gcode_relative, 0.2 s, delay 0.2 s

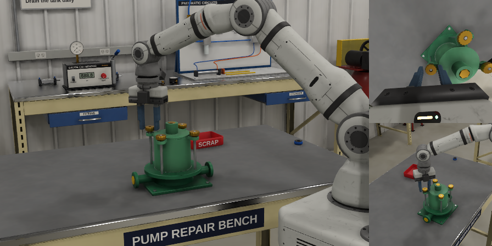R 697 155 175, 0 0 -100, -87 -49 0, 37. Camera -557 1069 544, 74 -63 -23, -65 -76 -2

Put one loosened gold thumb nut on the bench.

G91 G1 X0.3 Y0.4 Z-0.1 A0.0 B0.0 C-7.9 S18.1
